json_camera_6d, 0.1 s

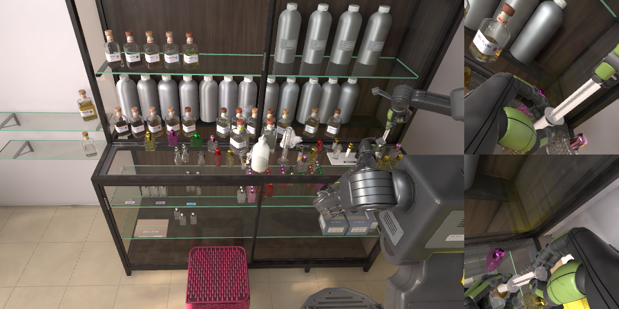R 695 -126 1310, -4 77 64, 68 -45 57, 10, tips 16 34 125, 24 59 126, 6 59 126, -10 40 63, -21 39 57. L 686 -44 1378, 88 -4 48, 41 59 -69, 15, tips 15 -31 124, 24 -60 126, 7 -60 125, -10 -43 56, -22 -41 51. Base. Camera 913, 3 -77 -64
{"right": {"position": [0.695, -0.126, 1.310], "rotation": [-0.728, -0.459, 0.510, 0.685, -0.448, 0.575], "gripper": 0.010, "thumb": [0.016, 0.034, 0.125], "index": [0.024, 0.059, 0.126], "middle": [0.006, 0.059, 0.126], "ring": [-0.010, 0.040, 0.063], "little": [-0.021, 0.039, 0.057]}, "left": {"position": [0.686, -0.044, 1.378], "rotation": [0.253, -0.805, -0.537, 0.408, 0.592, -0.695], "gripper": 0.015, "thumb": [0.015, -0.031, 0.124], "index": [0.024, -0.060, 0.126], "middle": [0.007, -0.060, 0.125], "ring": [-0.010, -0.043, 0.056], "little": [-0.022, -0.041, 0.051]}, "base": [0.000, 0.000, 0.000]}

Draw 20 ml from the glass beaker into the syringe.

{"right": {"position": [0.695, -0.127, 1.310], "rotation": [-0.728, -0.459, 0.510, 0.685, -0.448, 0.574], "gripper": 0.000, "thumb": [0.015, 0.036, 0.124], "index": [0.024, 0.057, 0.125], "middle": [0.006, 0.058, 0.125], "ring": [-0.010, 0.040, 0.064], "little": [-0.021, 0.040, 0.057]}, "left": {"position": [0.685, -0.043, 1.379], "rotation": [0.254, -0.805, -0.536, 0.409, 0.591, -0.695], "gripper": 0.000, "thumb": [0.018, -0.054, 0.116], "index": [0.022, -0.048, 0.121], "middle": [0.006, -0.051, 0.121], "ring": [-0.010, -0.043, 0.056], "little": [-0.021, -0.041, 0.051]}, "base": [0.000, 0.000, 0.000]}
